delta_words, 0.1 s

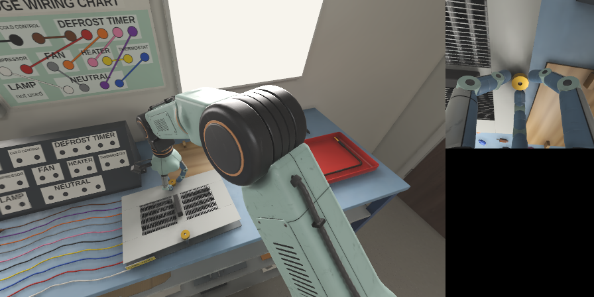R -178 561 422, -1 100 0, 5 0 100, 30, tips 0 -23 146, 20 12 146, -20 11 146. Base. Camera 633, 0 69 72, 100 0 0

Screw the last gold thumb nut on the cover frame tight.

R right 0 ccw 28 open 1t500500500i501500500m500500500 B500500500
